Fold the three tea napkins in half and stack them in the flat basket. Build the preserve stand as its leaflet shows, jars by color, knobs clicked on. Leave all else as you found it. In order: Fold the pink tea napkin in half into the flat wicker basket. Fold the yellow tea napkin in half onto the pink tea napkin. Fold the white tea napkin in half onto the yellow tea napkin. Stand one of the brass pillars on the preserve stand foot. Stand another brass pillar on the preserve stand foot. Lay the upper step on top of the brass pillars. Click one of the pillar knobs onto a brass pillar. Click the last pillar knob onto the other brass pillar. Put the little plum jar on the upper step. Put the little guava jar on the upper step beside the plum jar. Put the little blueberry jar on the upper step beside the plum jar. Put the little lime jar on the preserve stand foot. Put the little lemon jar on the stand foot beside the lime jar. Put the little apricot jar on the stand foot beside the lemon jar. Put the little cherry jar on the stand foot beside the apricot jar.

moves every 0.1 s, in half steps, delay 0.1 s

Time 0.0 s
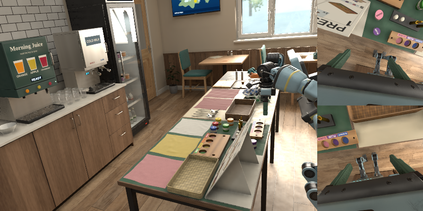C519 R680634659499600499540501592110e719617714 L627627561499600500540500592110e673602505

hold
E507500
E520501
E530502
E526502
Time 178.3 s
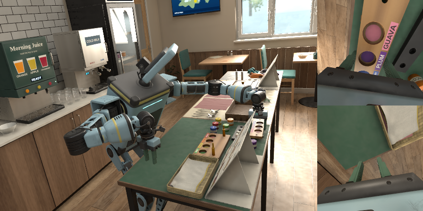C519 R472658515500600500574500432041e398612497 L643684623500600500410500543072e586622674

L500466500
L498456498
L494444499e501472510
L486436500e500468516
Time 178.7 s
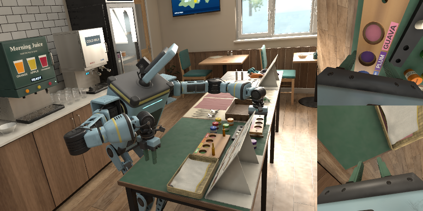C519 R472658515500600500574500432041e398612497 L642675623500600500410500544072e586618676

L466444501500502500500
L445458497
L433470499
L427472498
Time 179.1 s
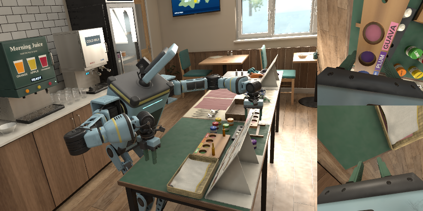C519 R472658515500600500574500432041e398612497 L631665622501600500410501544072e585614684

L423474496500502502500
L425476494
L426480490
L425484484e497490510
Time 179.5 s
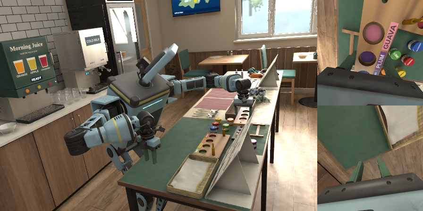C519 R472658515500600500574500432041e398612497 L615660621500600500411500545072e584613691

L426488476500502502500e500490500
L429492469e503496490
L430498463500502500500e505502479
L430500461500502500500e505496477
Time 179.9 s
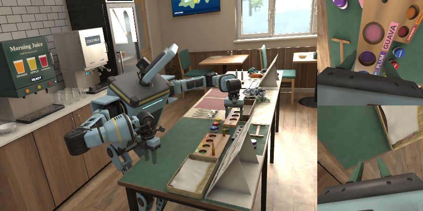C519 R472658515500600500574500432041e398612497 L599658614500600500411500546072e584612689

L432500459
L434498459
L439500452500502502500
L444500445
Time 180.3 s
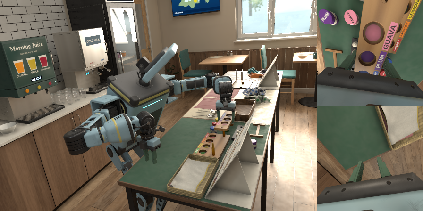C519 R472658515500600500574500432041e398612497 L585659605500600500412500547072e586612681

L451500440
L457500437
L459500433e500492429
L460502433
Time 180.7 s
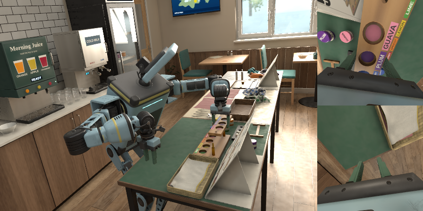C519 R472658515500600500574500432041e398612497 L574659591499600500412499547072e586612666

L466504444
L474508457
L487514478
L497514492
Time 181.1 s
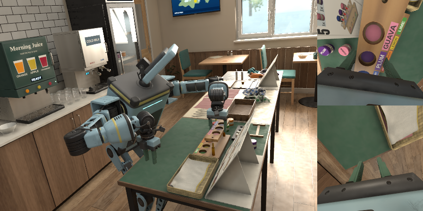C519 R472658515500600500574500432041e398612497 L569661581500600500412499547072e585612656

L500508500
hold
hold
L500502500
L502504502
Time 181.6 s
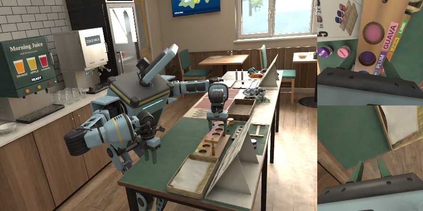C519 R472658515500600500574500432041e398612497 L569662581500600500412500547072e585613656

L502506502500498498500
hold
L500502500500500500500
hold
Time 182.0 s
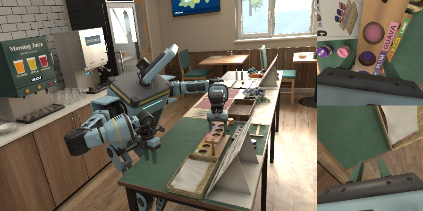C519 R472658515500600500574500432041e398612497 L569663581500600500412500547072e585614656

hold
hold
L500502500
L500504500
L500506502
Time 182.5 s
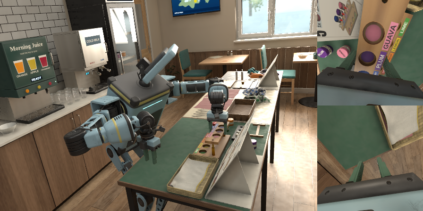C519 R472658515500600500574500432041e398612497 L569664581500600500412500547072e585614656

L500506502
L500504500
L500504500
L500506500
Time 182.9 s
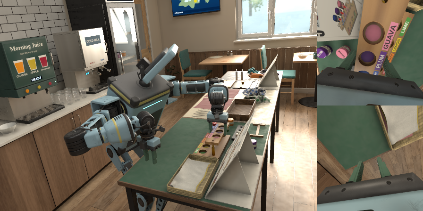C519 R472658515500600500574500432041e398612497 L569665581500600500412500547072e585615656

L500506500
L500504500
L500504500
hold
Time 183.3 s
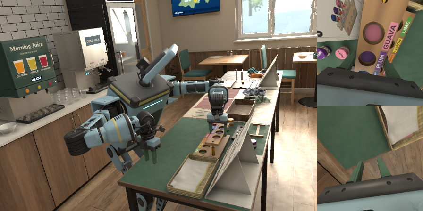C519 R472658515500600500574500432041e398612497 L569667581500600500412500547072e585615656

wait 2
L500502500
L500506500
L500508500
L500508500
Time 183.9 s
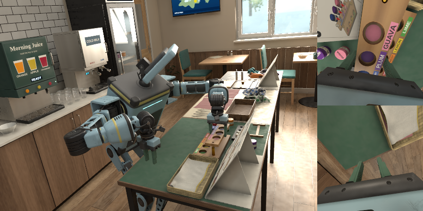C519 R472658515500600500574500432041e398612497 L569668581500600500412500547072e585616656

L500508500
L500508500
L500508500
L500508500
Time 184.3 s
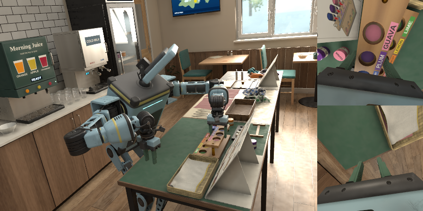C519 R472658515500600500574500432041e398612497 L569670581500600500412500547072e585617656

L498508500
L498506500
hold
L500500500
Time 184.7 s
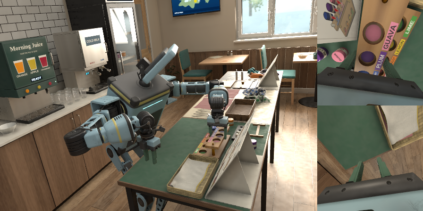C519 R472658515500600500574500432041e398612497 L569671581500600500412500547072e585618656

hold
hold
L500504502
L500506502
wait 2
L502504502
L502502502500498500517
hold
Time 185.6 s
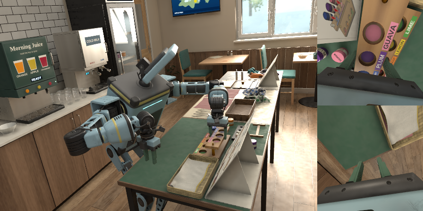C519 R472658515500600500574500432041e398612497 L569671581500600500412500547072e585618657

L500502500
hold
hold
hold
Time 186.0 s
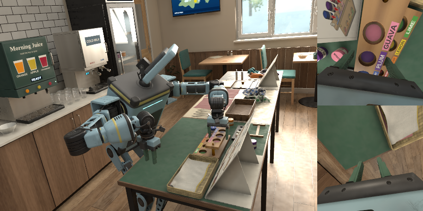C519 R472658515500600500574500432041e398612497 L569672582500600500411500546089e585618657

L500496500
L500480500
L500462500e500474498
L502444502
L509436505500500500488
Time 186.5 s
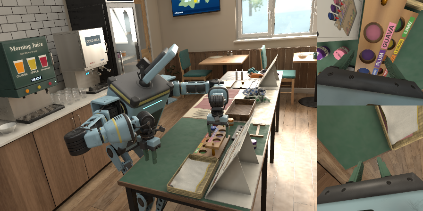C519 R472657515500600500574500432041e398612497 L569666582500600500411500546089e585613657

L525454519
L545474530500502500485
L558488538
L563494544500500500488
